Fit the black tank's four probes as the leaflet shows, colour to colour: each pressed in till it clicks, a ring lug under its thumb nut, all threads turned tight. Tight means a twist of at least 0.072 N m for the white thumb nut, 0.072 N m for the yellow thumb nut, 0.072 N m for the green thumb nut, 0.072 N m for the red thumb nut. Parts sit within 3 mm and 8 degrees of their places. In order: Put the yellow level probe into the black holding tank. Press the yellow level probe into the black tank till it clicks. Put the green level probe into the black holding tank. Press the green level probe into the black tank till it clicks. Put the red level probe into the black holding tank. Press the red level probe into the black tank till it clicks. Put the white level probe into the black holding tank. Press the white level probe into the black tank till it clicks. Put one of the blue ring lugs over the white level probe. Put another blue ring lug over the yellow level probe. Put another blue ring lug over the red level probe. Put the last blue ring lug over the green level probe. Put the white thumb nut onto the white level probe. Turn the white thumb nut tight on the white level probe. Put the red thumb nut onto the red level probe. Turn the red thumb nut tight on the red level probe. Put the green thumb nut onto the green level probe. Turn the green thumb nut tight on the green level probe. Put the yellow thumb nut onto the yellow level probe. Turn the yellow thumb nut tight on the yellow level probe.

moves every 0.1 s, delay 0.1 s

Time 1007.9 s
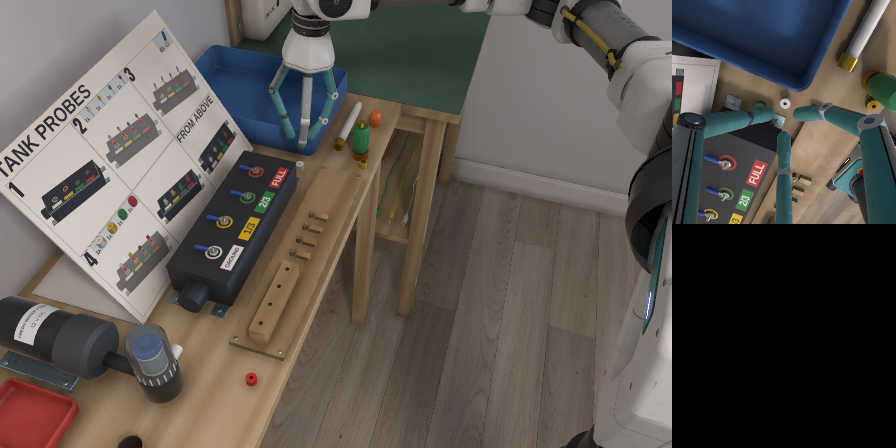C548 R488668455490599493589506455023t500482700i515509699m484509699e587602461

R498536497t500503499i498498499m502499499
R498535497t500508498i490494497m511494497
R499528498t500495502i505503502m495503502
R499521497
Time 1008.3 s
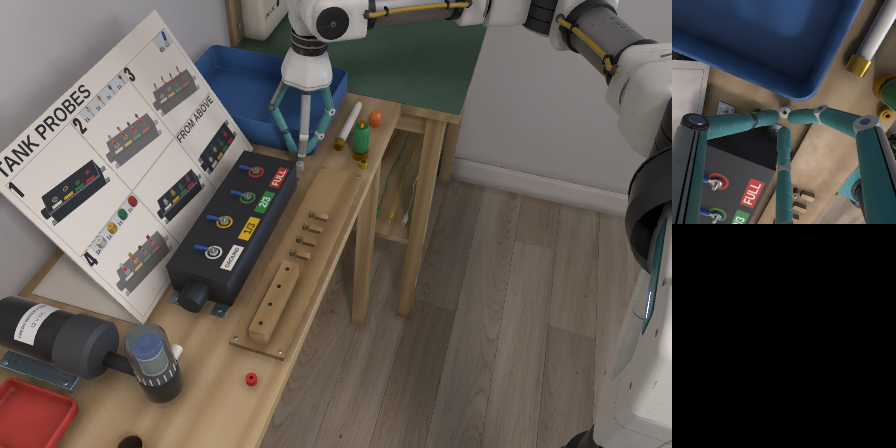C548 R487679455490599493589505455006t500490697i508504697m493504697e586607461

R500512498i507504503
hold
hold
hold
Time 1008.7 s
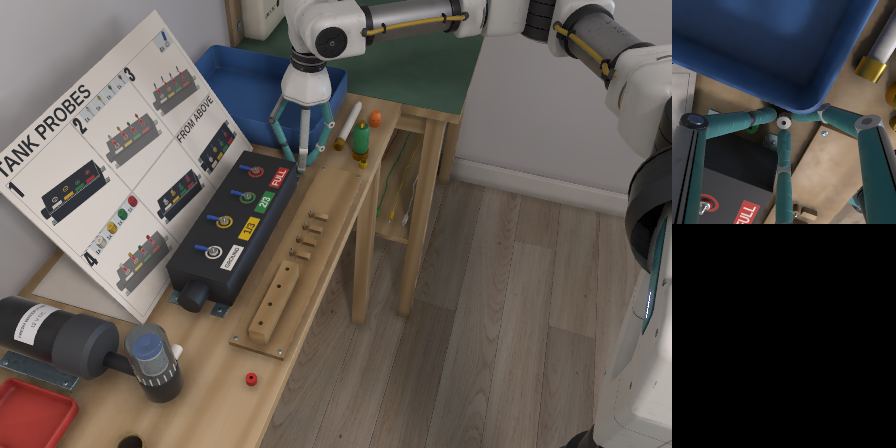C548 R487684455490599493589506455019t500484700i514508700m486508699e586608461

Rt500503500i498498500m502499500
Rt500505500i496497500m504498500
Rt500505500i496497500
Rt500505500i495498500m504498500
Rt500502499i498499499m501499499
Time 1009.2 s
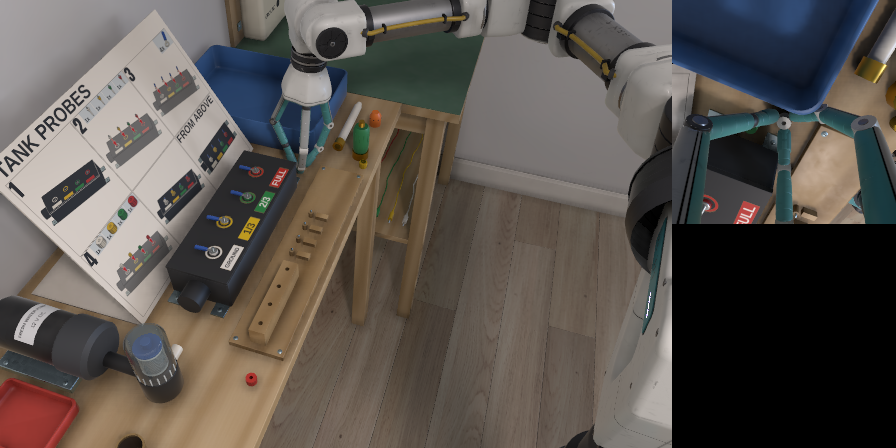C548 R487684455490599493589506455013t500488700i512506700m489507700e586608461

Rt500506498i492495497m508495497
Rt500511495i486491493m514491493
Rt500514495i482490492m517490493
Ri483490493
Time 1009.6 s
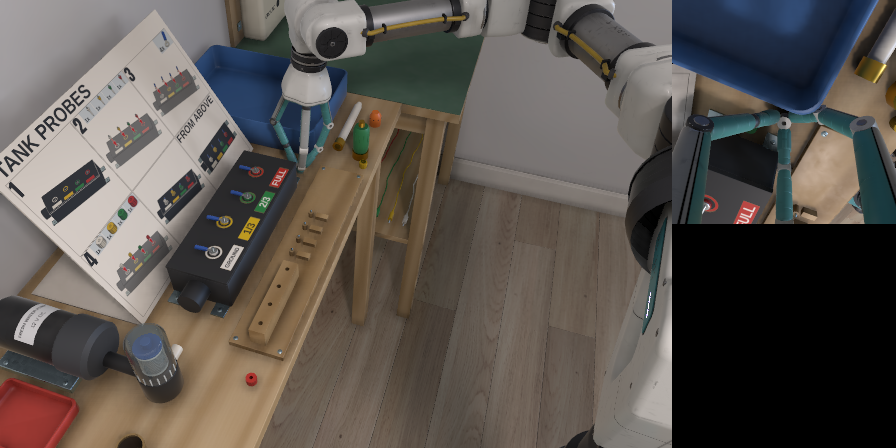C548 R487684455490599493589506455009t500489699i510506699m491506699e586608461

R501496499i484490493
R501492499
R501487499
R501483499
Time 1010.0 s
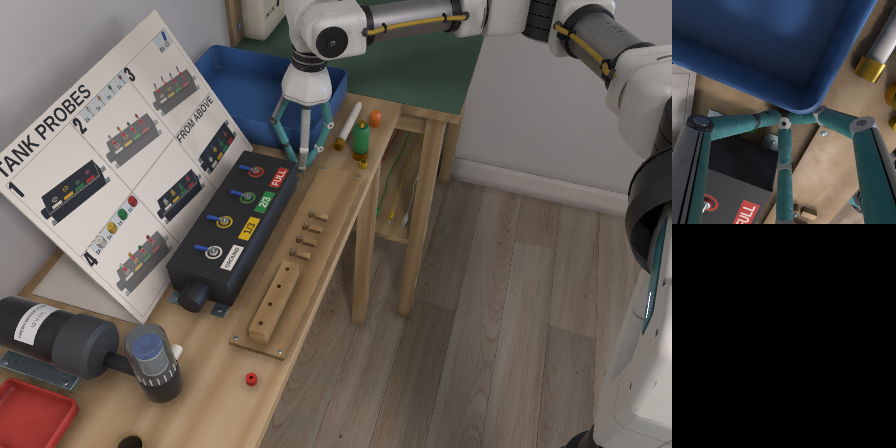C548 R487683455490599493589506455009t500489699i509506699m491506699e586607461

R501480499
R502478499
R502483499
hold
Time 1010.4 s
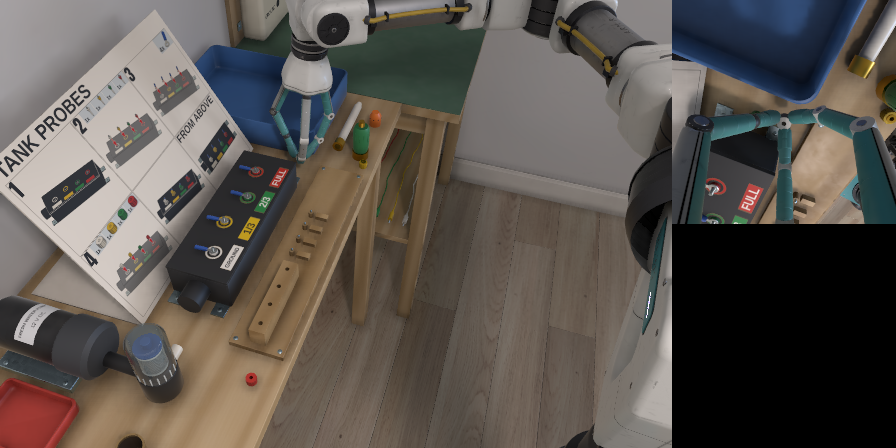C548 R487677455490599493589506455009t500489699i509506699m491506699e587606461

Ri485489493m515489493
hold
hold
R497486492500502500500e498493500
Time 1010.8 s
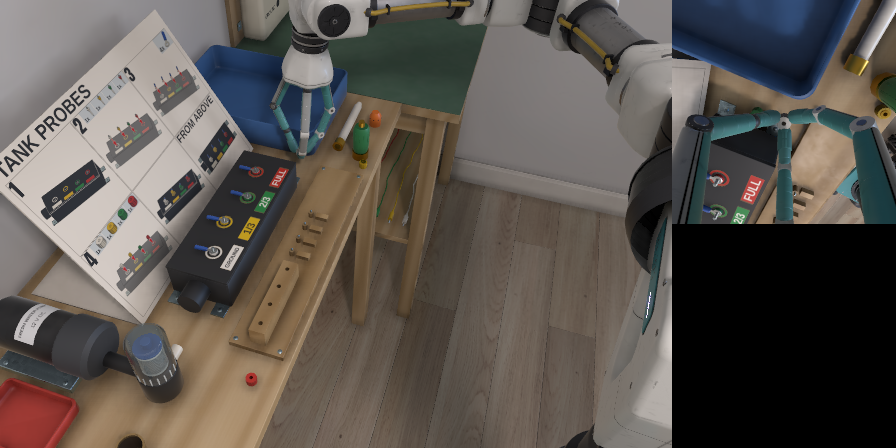C548 R487675455490599493589506455009t500489699i510506699m491506698e587605461

R493474484500504500500
R486464468500511500500
R480464454500517500500
R474473440500522499500
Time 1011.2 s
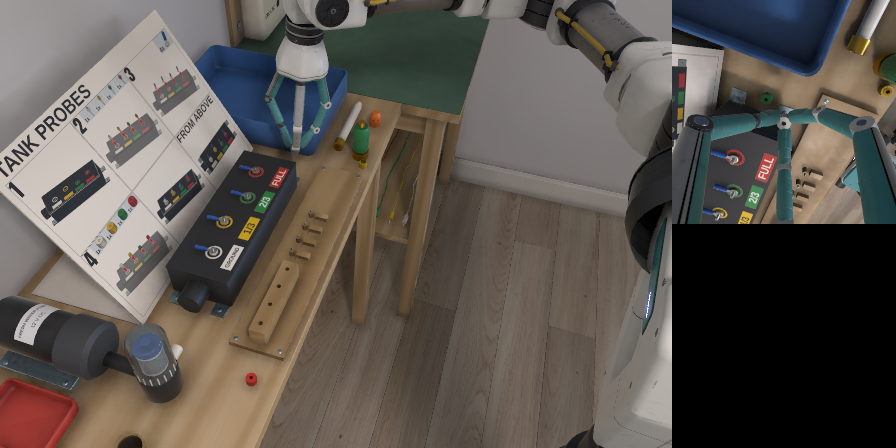C548 R483667447489599494585506447009t500489699i510506699m491506698e583602460

R469484431500524499500e458495489
R467493425500524499500e452497485
R466497423500524500500e449498482
R466497423500523501500e447499478
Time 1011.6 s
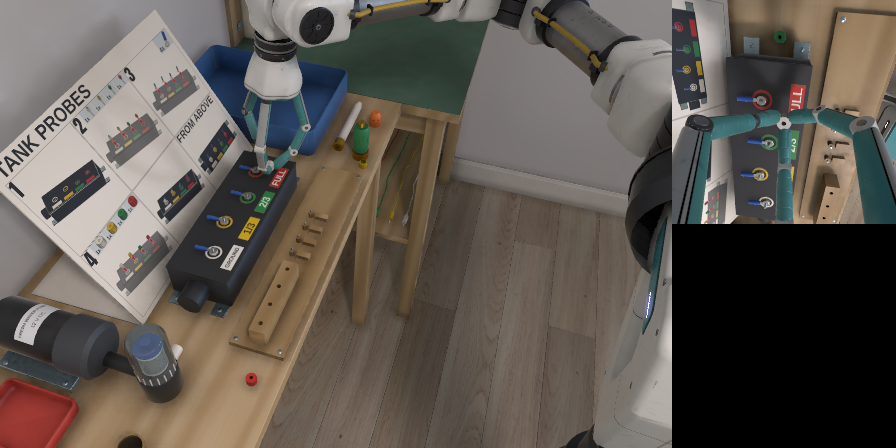C548 R473663425489599497567505426009t500489699i510506699m491506698e567600456

R467497423500522501500i485489493m514489494e445499474
R468496426500519501500e446499471
R470496430500516501500e449499469
R476502444499512501500
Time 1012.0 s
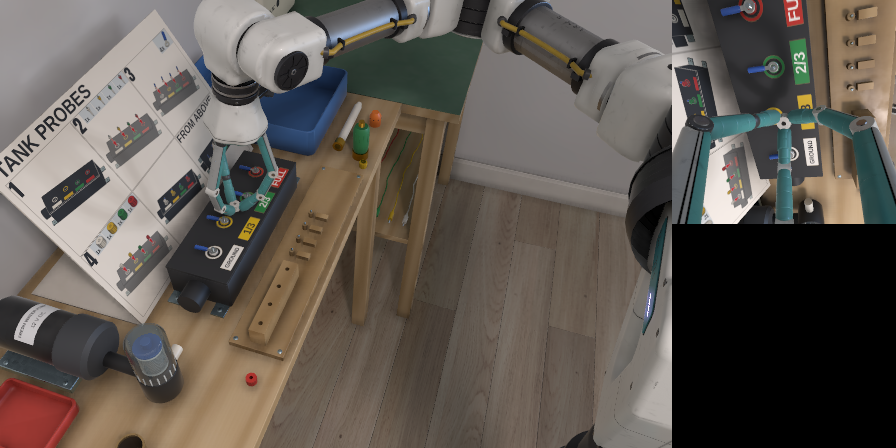C548 R462662401488599500549506413009t500489699i510506699m491506699e549599447

R482508459499508501500
R491509476
hold
hold
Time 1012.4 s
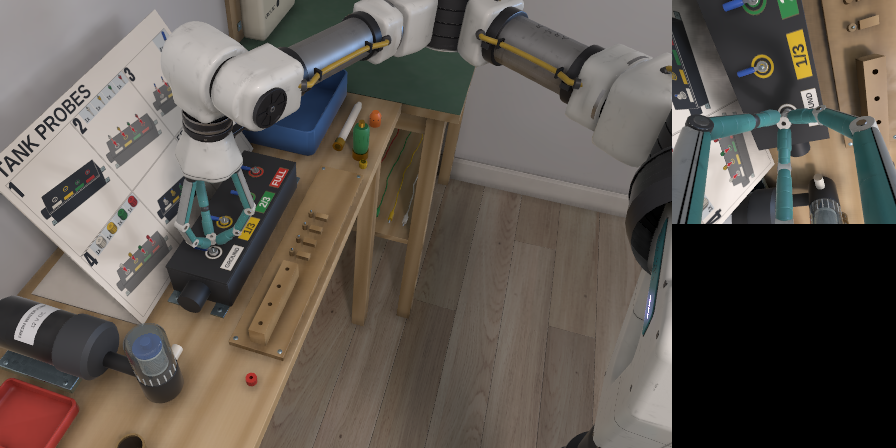C548 R457665391488599500543506410009t500489699i510506699m491506699e542601442

hold
hold
R500501499
R500503499i486488493m514489494
R500504499501500499500
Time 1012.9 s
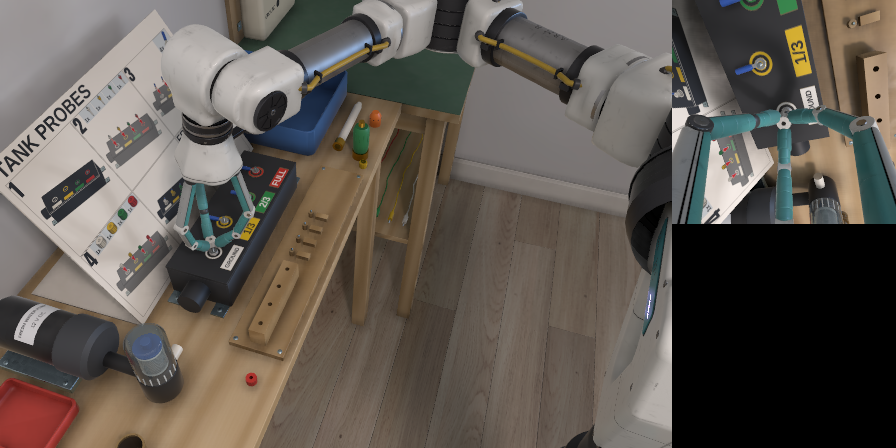C548 R457665391487599500543506410009t500489699i510505699m491506699e542601442

R501504499501502499500
R501502498501512500500
R501501498500522500500
R500500497500531500500
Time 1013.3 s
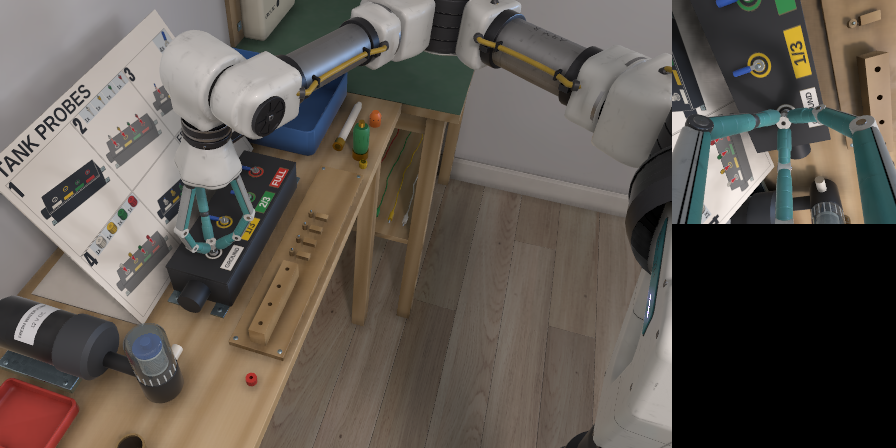C548 R457666391488599502537506407009t500489699i510505699m491506699e541602441

R500500497500536500500
R500500497500538500500e492499494
R500499498500538500500
R500498498500538500500
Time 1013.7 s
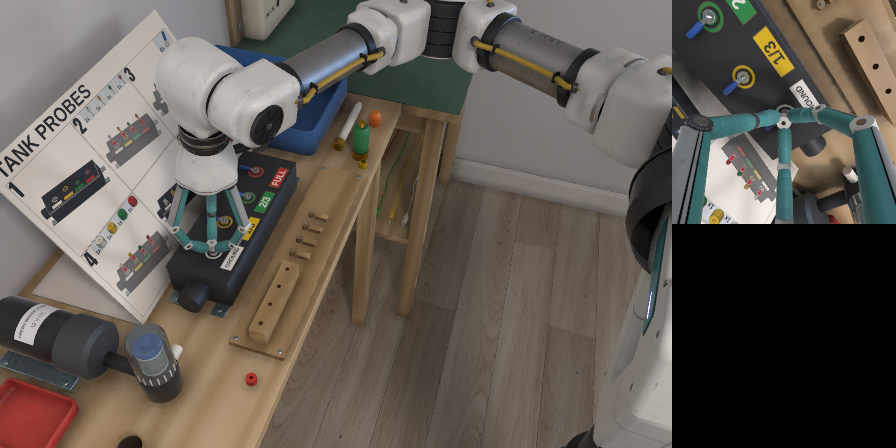C548 R457667391490599506499506400009t500489699i510504699m491506699e539602439

R500498498501538500500i484490493m513488494
R499498498501538500500
R499498498501538500500
R499498499500538501500
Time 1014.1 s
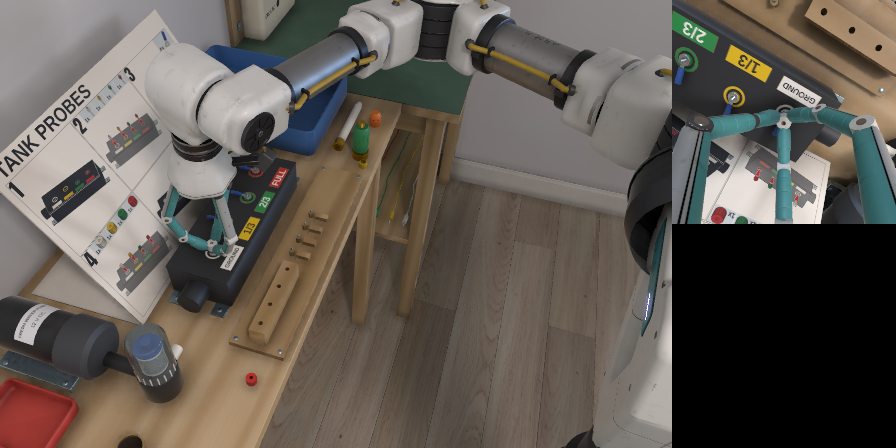C548 R457667391493599510457506410009t500489699i510504699m490505699e536602437

R500498499500538501500e494499494
R500498499500537501500
R500498498500537500500
R499498499500538500500
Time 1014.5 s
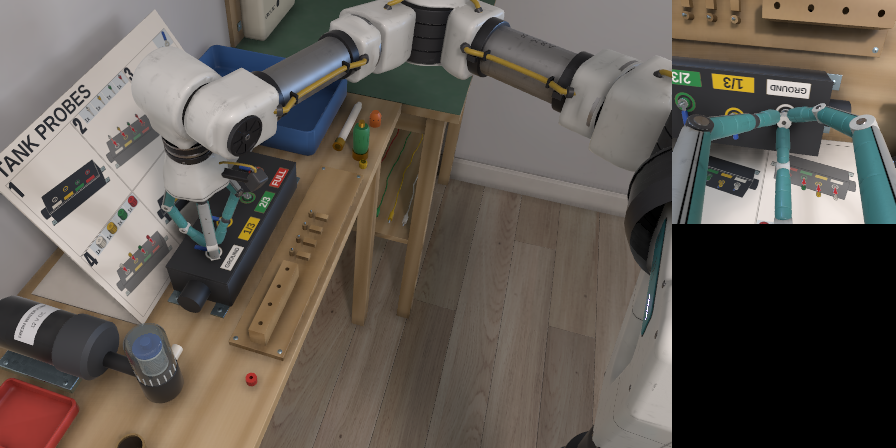C548 R457667391497599512424506435009t500489699i511504699m490504699e534602435

R499498499500536500500i483491493m514491494
R500498499501526500500
hold
hold
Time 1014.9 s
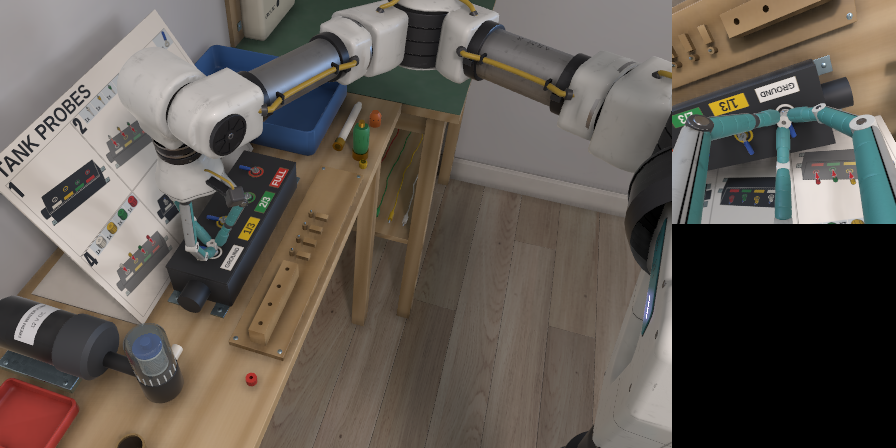C548 R457667391502599512406506467009t500489699i511504699m491504699e532602433

R500498498500502500500
hold
hold
hold
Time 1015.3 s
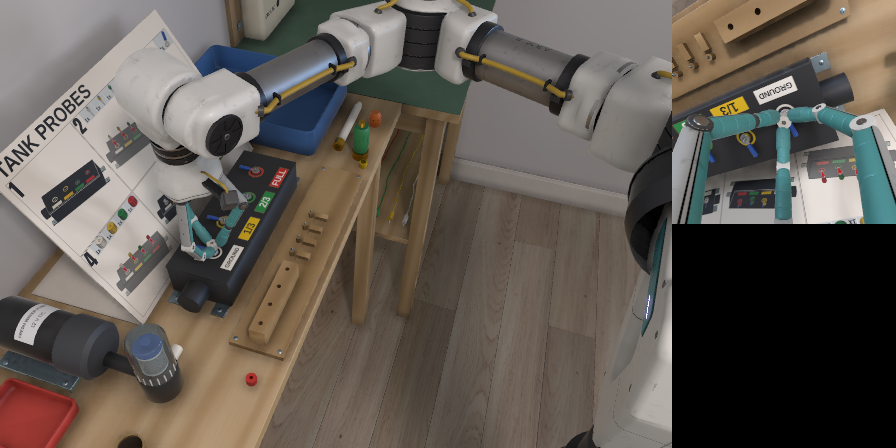C548 R457667391503599512405506470009t500489699i511504699m491504699e532602432

Rt500507498i491496497m507496497
Rt500501500i500500501m501500500
Rt500499500i501500500m499500500
R501499499t500499500i501501500m499500500
Rt500498499i501501499m498500499
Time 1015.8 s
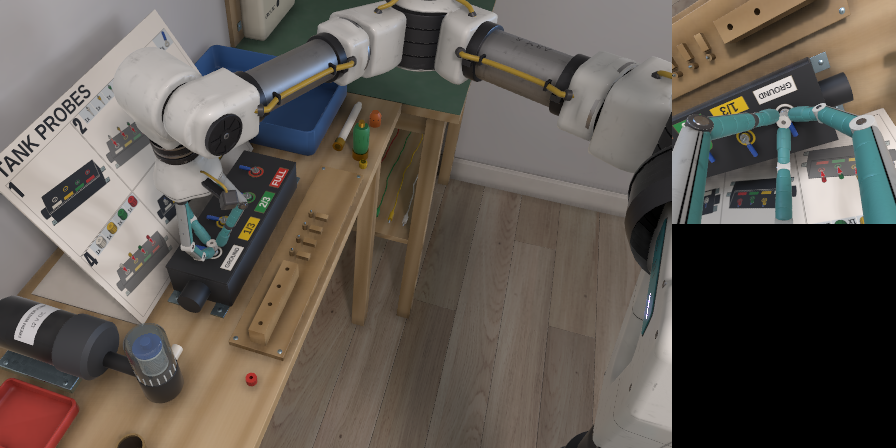C548 R457666391502599512405506470013t500487700i513505700m489506699e532602432

Rt500498499i502502499m498501499
Rt500495500i503503500m496503500
Rm496503501
hold
Ri501501500
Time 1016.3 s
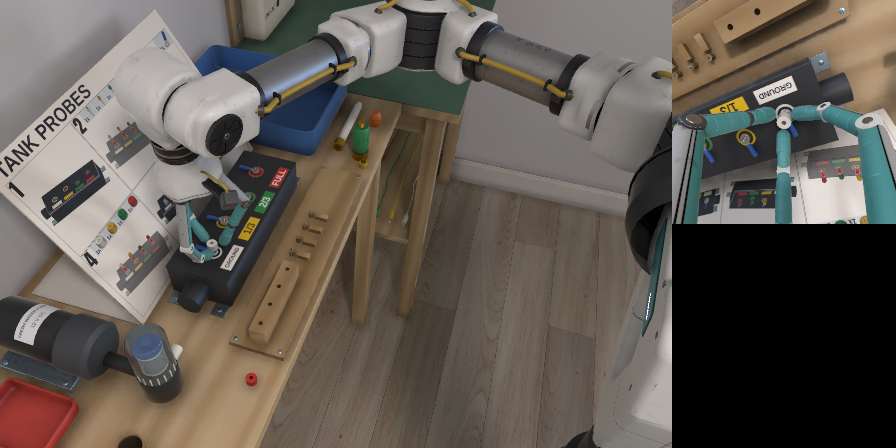C548 R457667391502599512405506470022t500482699i515508699m485508699e532602432

R501498499498500501500
R501498500494500501500
R501498501491500502500i500501500
R501498502490500502500
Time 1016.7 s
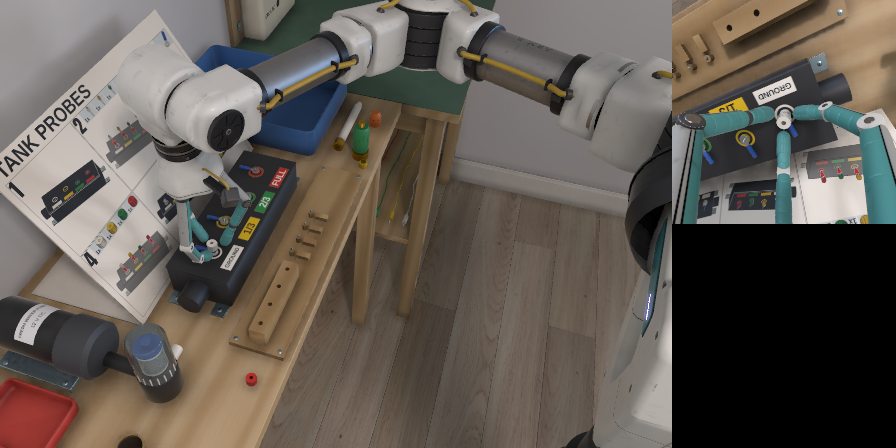C548 R457666391501600507405504470023t500482699i516509699m484508699e533603434

hold
R500498500496500501500
hold
hold
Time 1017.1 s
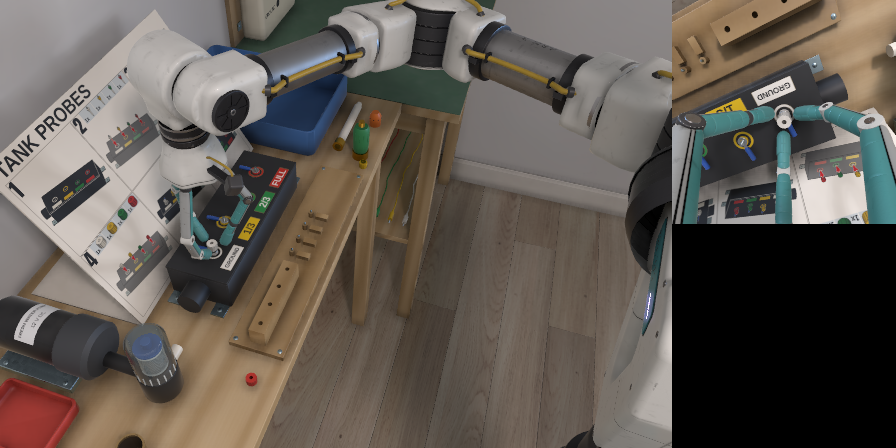C548 R457666391500600501405500469023t500482699i516509699m484508699e536604436

hold
R501500499499476500500t500502499i498499499m503499499e502498502
R502501498499452500500t500509497i489494496m512494496
R502501499499433500500t500502499i498499499m503499499
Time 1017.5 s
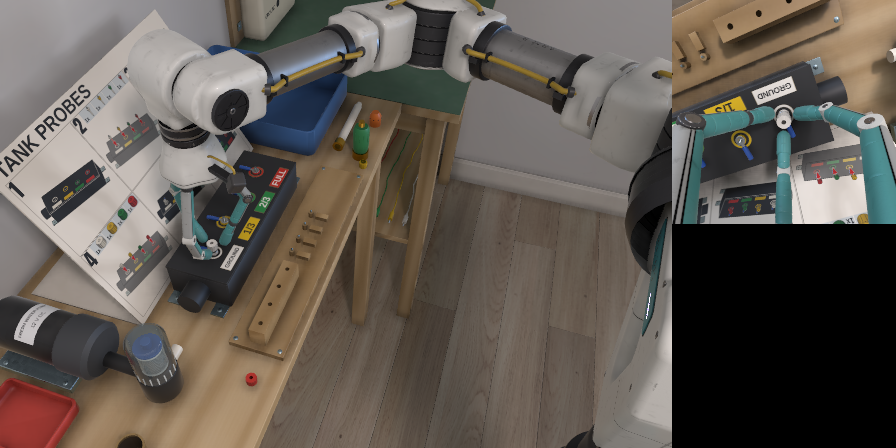C548 R457667391500600500413500451016t500485698i513508698m488507698e536604437

R501500499500427500500t500509497i489494496m511494496
R501499499500425500500t500496502i504501502m496503502e501499501
R501499499500425500500t500499501i500499501m501500500
R501498498500424500500t500503500i495496499m507497498
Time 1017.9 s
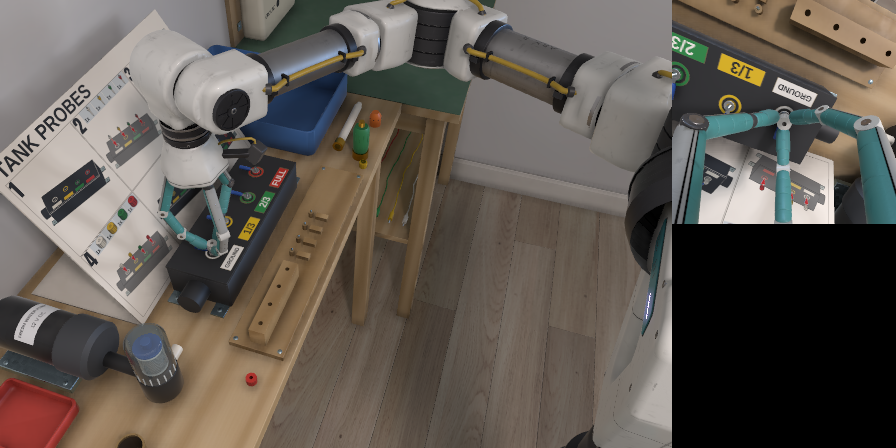C548 R457667391500600499477500403015t500485699i512507698m488507699e536604437

R500499499500424501500t500498501i502501501m498502501e501498501
R500498499500424501500t500497501i504502501
R501498499500424501500t500496501m496504501
R501499498500424500500
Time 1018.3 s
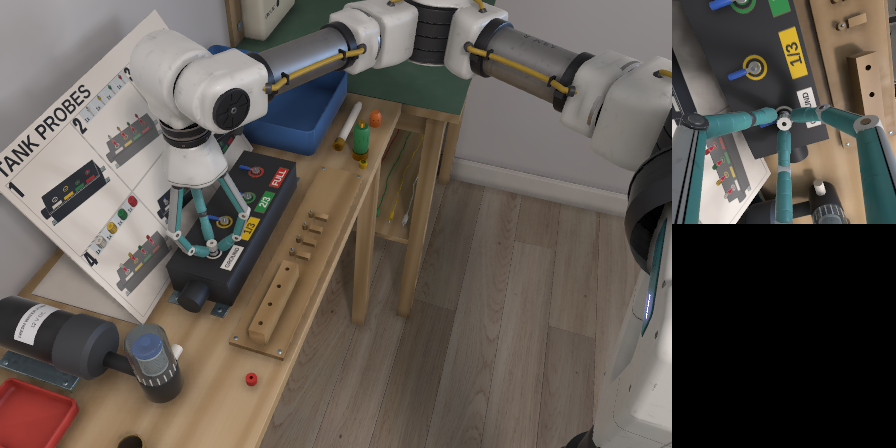C548 R457667391500600499558499419019t500484699i514508699m486508699e536603437

R501499498500424500500m499500500e500499500
R500499498500424501500
R500498499500424501500m501499500
R501499499500424501500
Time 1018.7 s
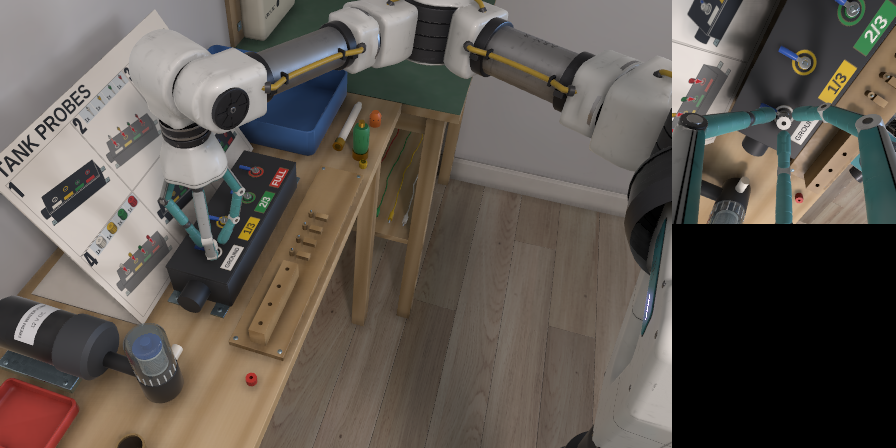C548 R457667391500600499600500491021t500483699i515508699m485508699e536603437

R501499499500428501500e501498501
R501499499500448501500
R500499499500471500500
hold
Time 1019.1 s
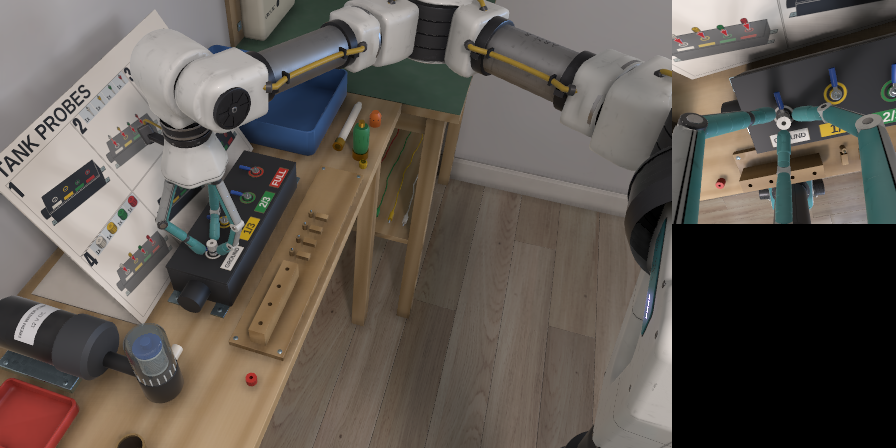C548 R457667391500600499585501552020t500483699i515508699m486508699e537602437

hold
hold
hold
Rt500505500i496498500m504498500
hold
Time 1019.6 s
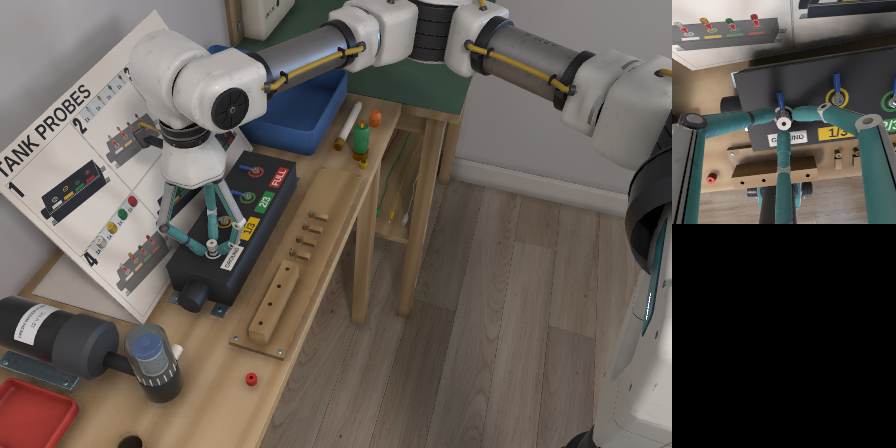C548 R457667391500600499584500555019t500484699i514508699m487508699e536602437

Rt500505500i496498500m504498500
Rt500505500i496498500m504498500
Rt500501500i496498500m500500499
Rt500503499i497498499m504498499
R501499499t500508497i491494496m510494496
Rt500511496i488493495m514492495
R501498499501513501500m513493495
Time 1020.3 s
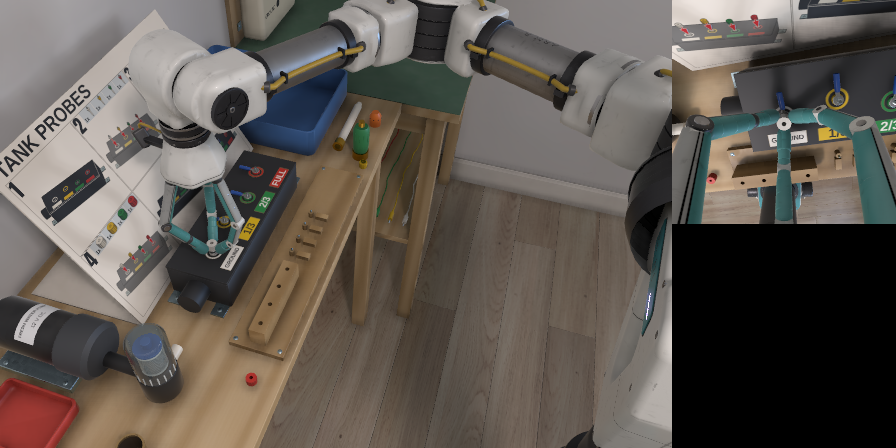C548 R457667391500600499584500555010t500489700i510506699m490506699e536602437

R501498499501537501500m512493495
R501498499501559500500
R501498499500573500500e500501500
R501498499500578500500i488493495
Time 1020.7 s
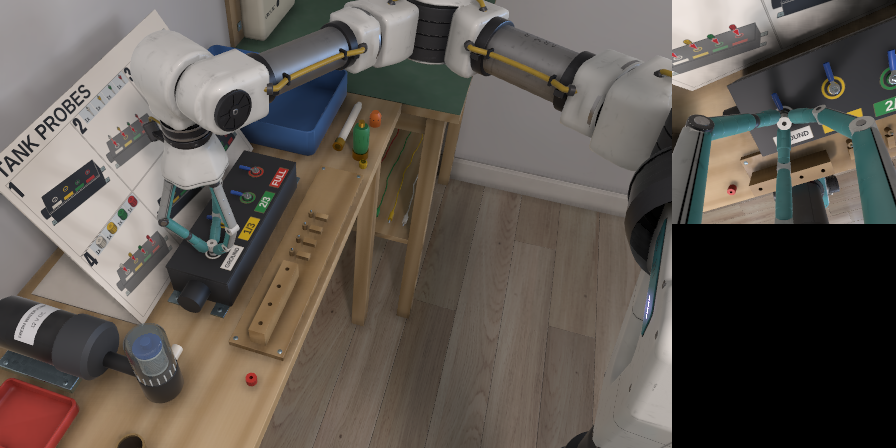C548 R457667391500600500599500516009t500489699i510506699m490505699e536603437

R501498499500579500500t500511496i486492494m514492494
R501498499500579500500t500513495i484491493m516491493
R501498499500580500500t500514495i483491493m517491493e500501500
R501498499500580500500
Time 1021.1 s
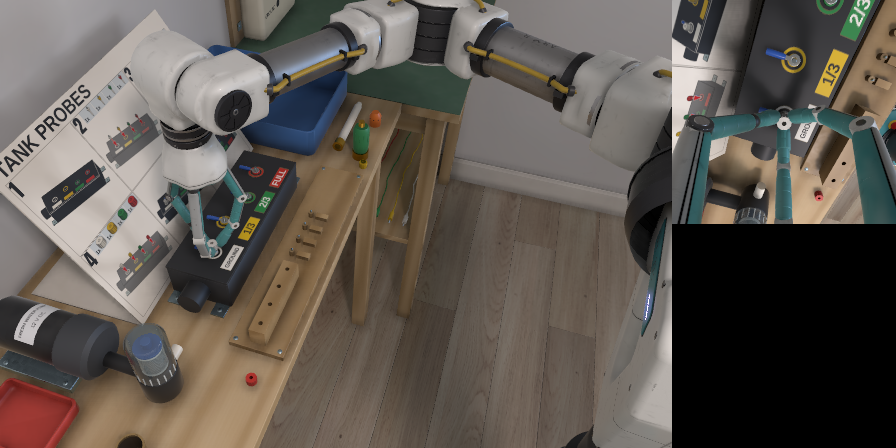C548 R457667391500600500575500434009t500489699i510505699m490505699e536604437

R501498499500580500500t500513495
R501498499499580500500i483490492e499502499
R501498498499580500500
R501498498500579500500
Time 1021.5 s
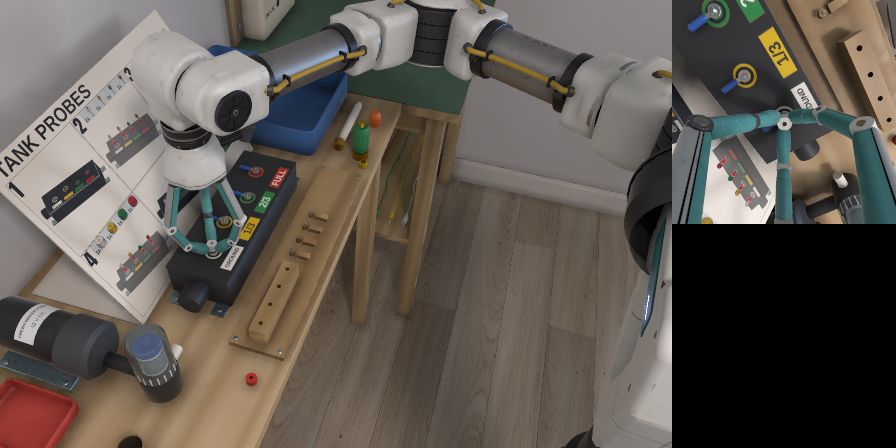C548 R457667391499600500495500400009t500490699i510506699m490505699e537604437

R501498498500579500500e499501499
R501498498500579499500
R501497498499580500500
R500498498499580500500
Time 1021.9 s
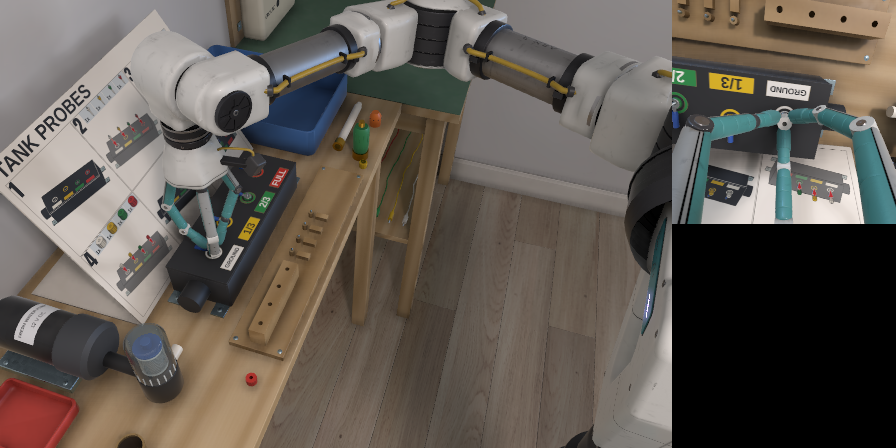C548 R457667391500600500420500441009t500490699i510506699m490505699e536604437

R500498498500580500500e500502500
R500498498500580500500
R500497498500580500500
R500497499500580500500e500502500
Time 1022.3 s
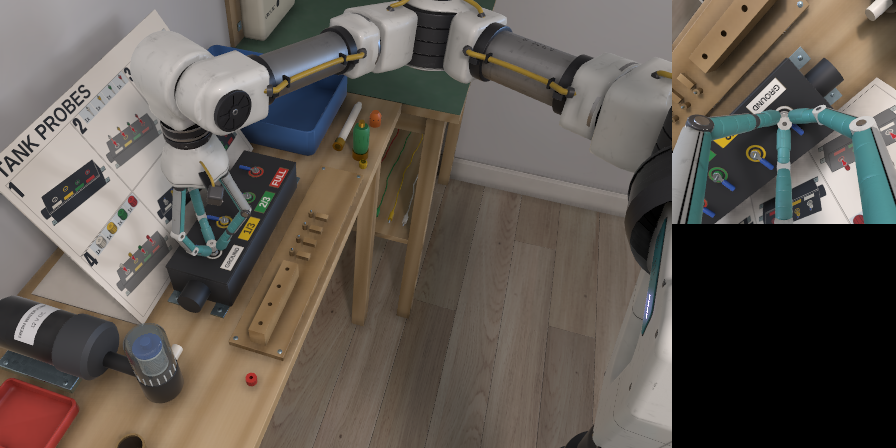C548 R457667391500600500403500526009t500490699i510506699m490505699e536605437

R500497499500580500500
R500497499500580500500
R500498499500579500500m517492493e501503500
R500497499500579500500
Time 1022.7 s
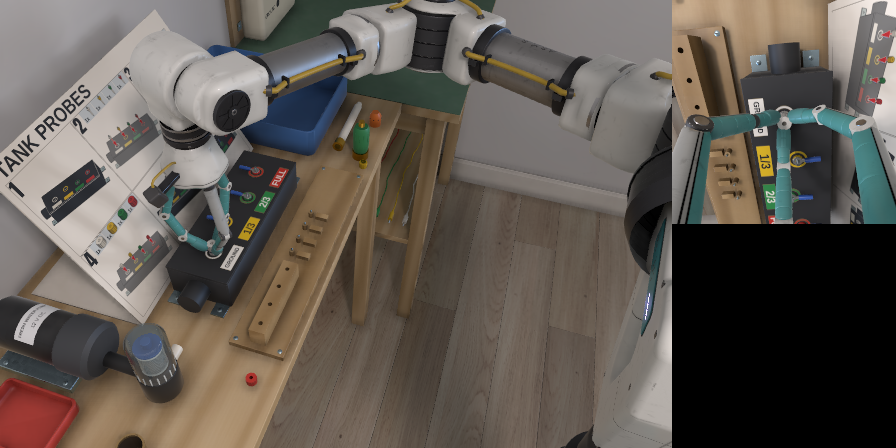C548 R457667391500600500460500592009t500489699i510505699m490505699e536606437

R500497499500580500500
R500497499500567500500
R501498499500543500500
hold
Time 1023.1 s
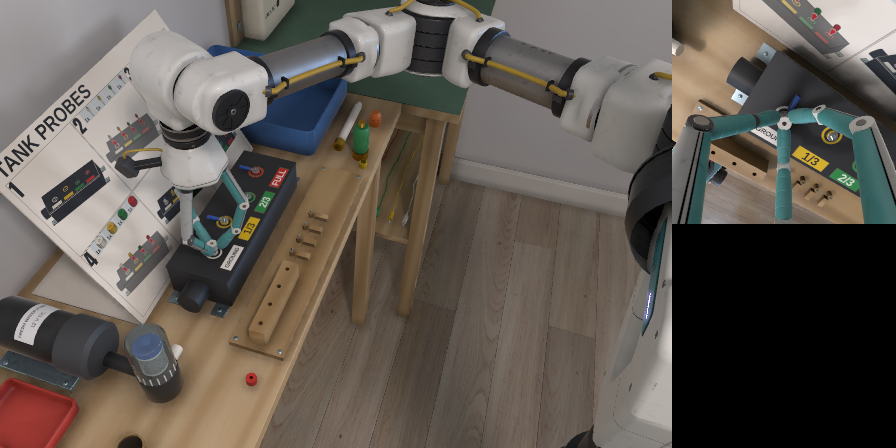C548 R457667391500600499540500592009t500490699i510505699m491505699e536608436

hold
Rt500508498i487494495m512495496
hold
R500497499501496501500t500506498i490495496m509496497
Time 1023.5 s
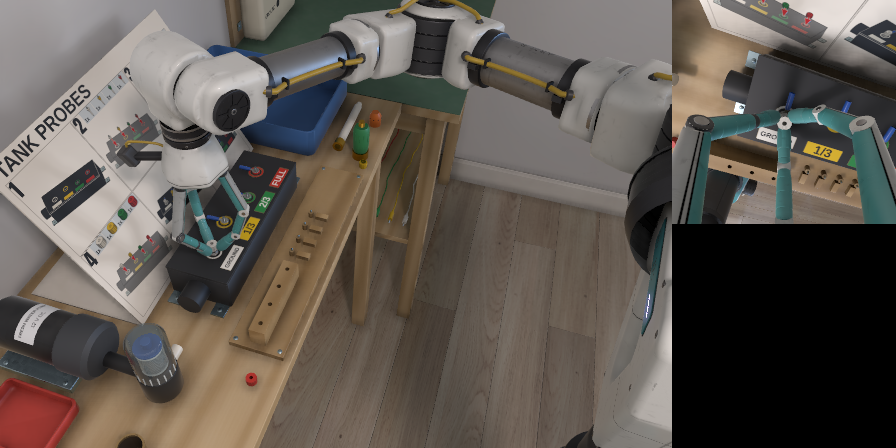C548 R457667391500600499549500587009t500489699i510505699m491506699e536608436

R500498499501475501500t500503499i497498499m503498499e500496501
R500498499501451500500t500500499i501500500m500500499
R501499499500433500500t500499500i501500500m499500500
R501499499500425500500t500499500i502500500m499501500e500496501
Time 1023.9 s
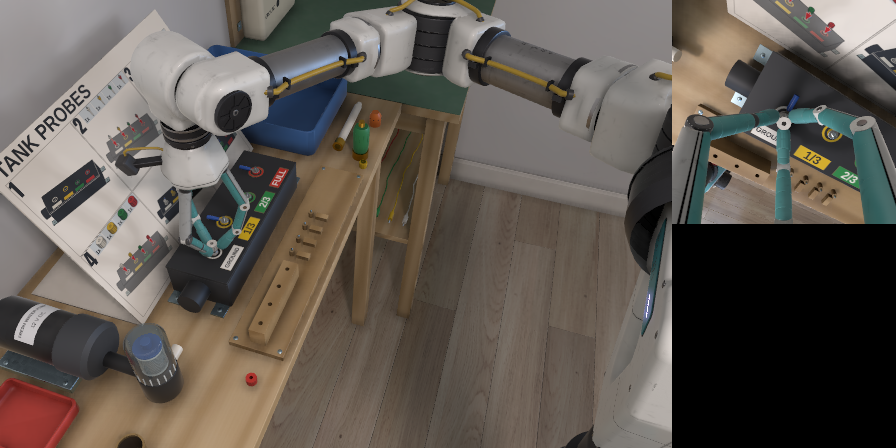C548 R457667391500600500510500600013t500487699i511507700m489506700e536607437

R501499499500422500500t500498500i502501500m499501500
R501499499500421500500i502501500m499502500
R501499499500420500500t500498499
R501499499500420500500t500499500i501501500m499501500e500497500
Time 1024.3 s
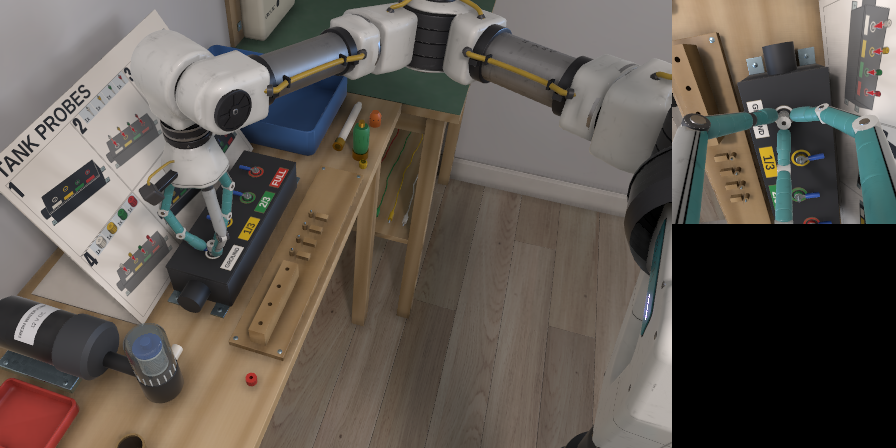C548 R457667391500600500430500571017t500485699i513507700m487508700e536606437

R501499498501420500500t500499500m499500500
R500499498501421500500m499500500
R500499498501421500500t500499500m499500500
R500499499500421500500e501497501
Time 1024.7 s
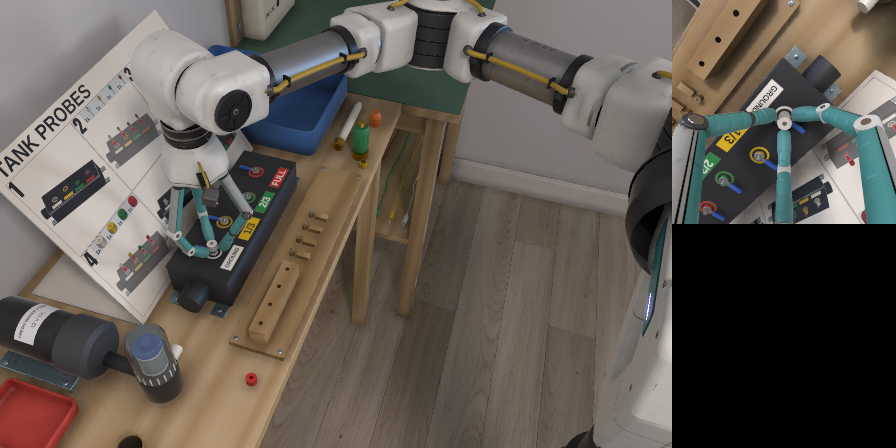C548 R457667391500600500401500490019t500484699i514508700m486508700e536605437

R501499499500420500500
R501499499500420500500
R501499499501420500500
R500499499501421500500e500498500
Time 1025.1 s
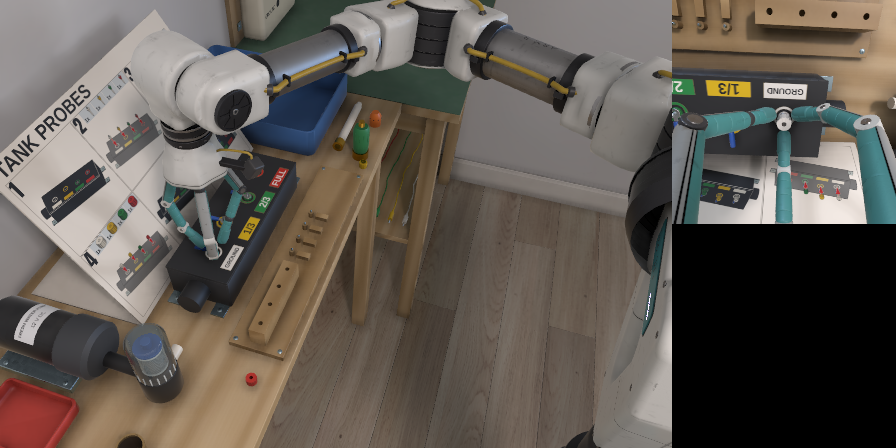C548 R457667391500600500446500416019t500484699i514508700m486508700e536604437

R500498499500421500500
R500498498500420500500
R500498498500420500500e501498501
R501499498500420501500
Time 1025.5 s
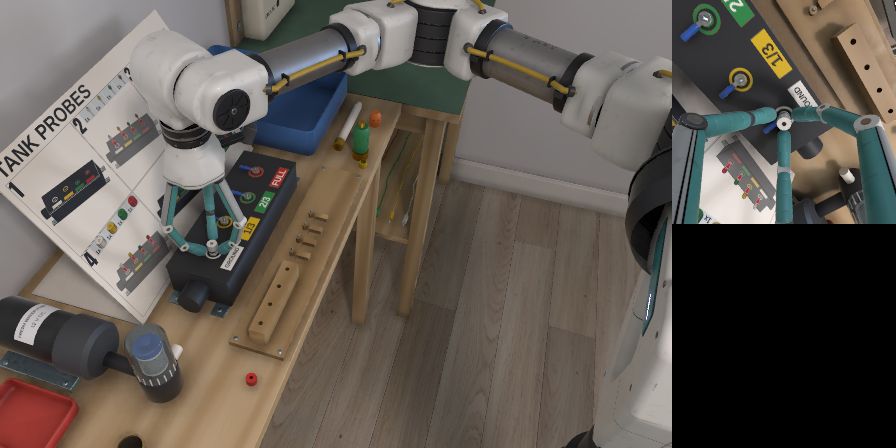C548 R457667391500600500531500405019t500484699i514508700m486508700e536604437

R501499499501421501500
R501499499501421500500
R501499499501421500500e500498500
R500499499500420500500
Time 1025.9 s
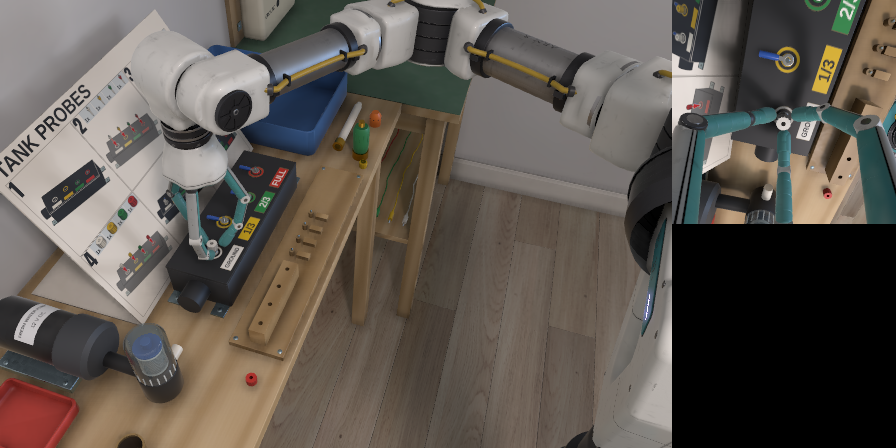C548 R457667391500600500593500464019t500484699i514508700m486508700e536603437

R500498499500420500500
R501499499500424500500e501498501
R501499498500445500500
hold
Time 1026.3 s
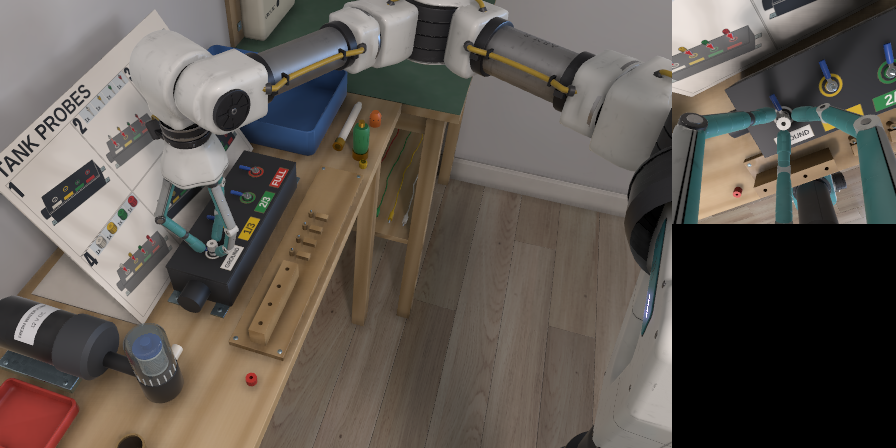C548 R457667391500600500589500545019t500484699i514508700m486508700e536602437

hold
hold
hold
hold
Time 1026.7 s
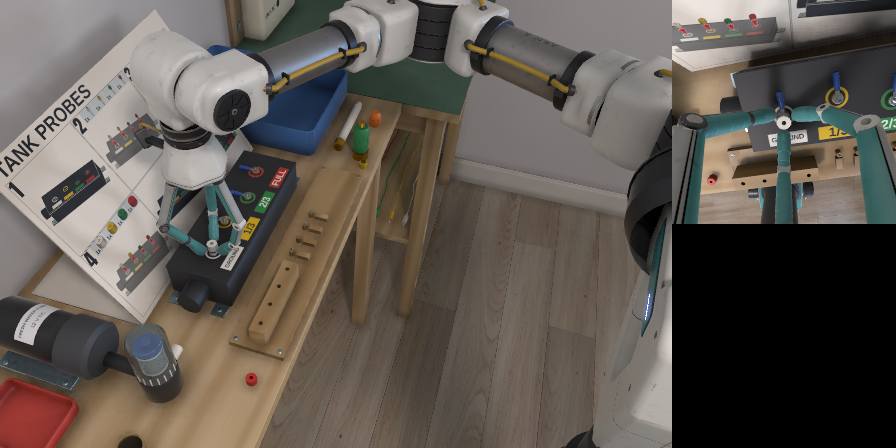C548 R457667391500600500584500554019t500484699i514508700m486508700e536602437

Rt500504500i495497500m505497500
hold
R500499499t500504500m505497500
Rt500504500i500500499m501499499
Rt500503499i494497498m506497498
Rt500508497i487493495m513493495
Rt500512495i481489492m519489492
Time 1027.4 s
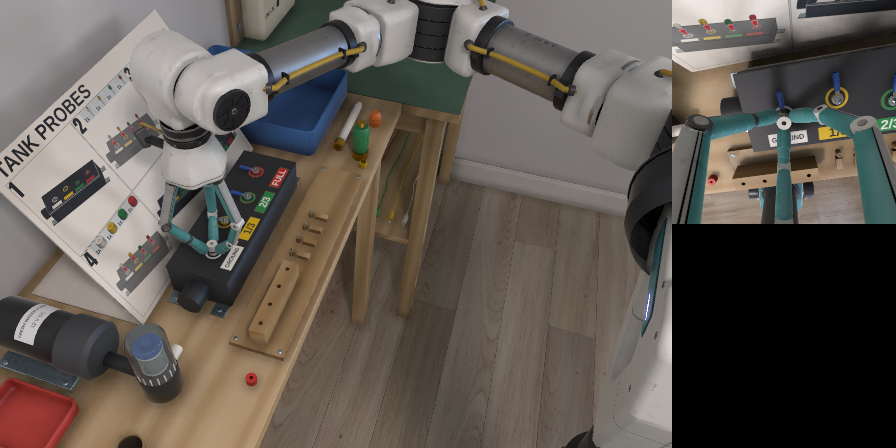C548 R457667391500600500585500553010t500488699i509506699m491506700e536602437

Rt500512495i482489492
R500498499500513501500
R500498499500536501500
R500498499500559500500
R500498499500572500500e499501499
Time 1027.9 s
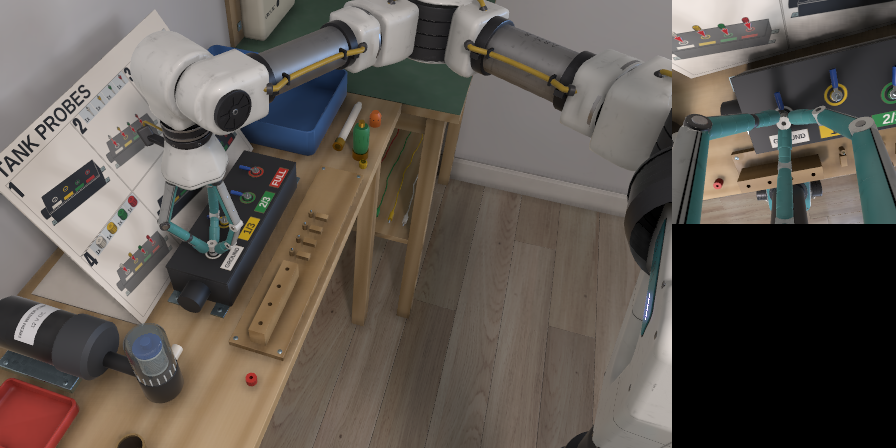C548 R457667391499600500594501535009t500489698i509506699m491506699e537603437

R500498499500577500500
R500498499500579500500
R500498499500580500500i484489493m517488492e500501500
R500498499500580500500
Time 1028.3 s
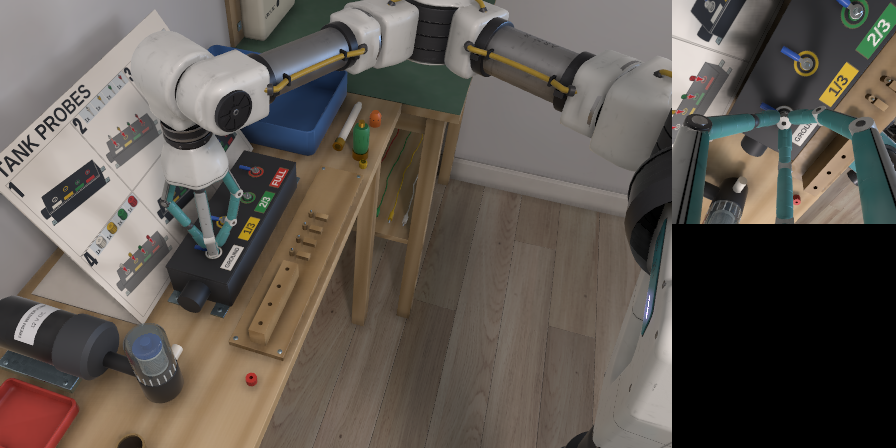C548 R457667391499600500588500452009t500489698i509506699m491506699e536603437

R500498499500580500500
R500498499500579500500
R500498499500579500500e500501500
R501498499500579500500
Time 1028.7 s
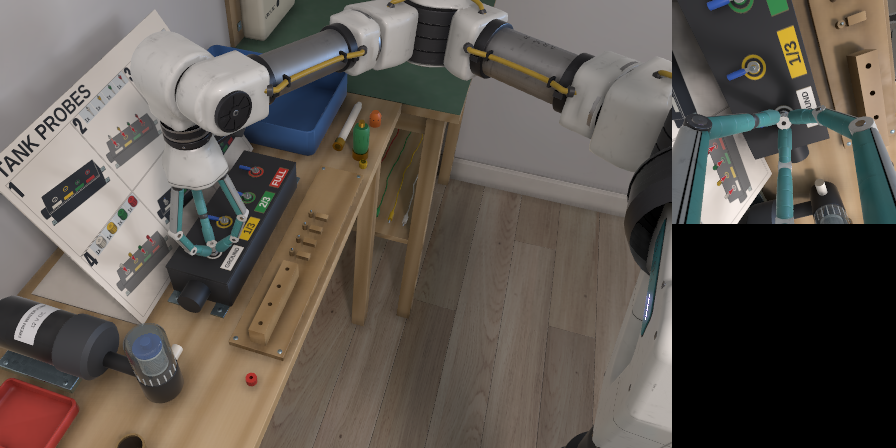C548 R457667391499600500517500402009t500489698i509506699m492506699e536604437

R501498499500580500500i483489492m516487492
R501498499500580500500
R501498499499580500500e500502500
R501498499499579500500
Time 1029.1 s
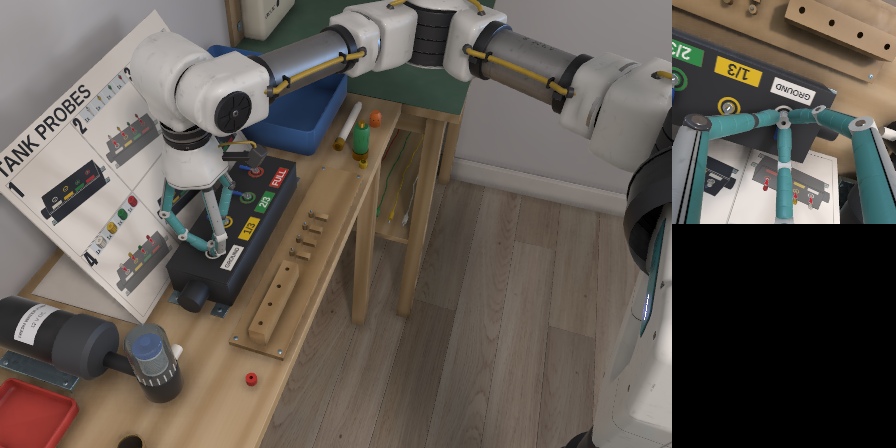C548 R457667391499600500434500425009t500488698i509505699m491505699e536605437

R501498499499579500500
R501498499500579500500
R501498499500579500500e499500499
R501498499500580500500
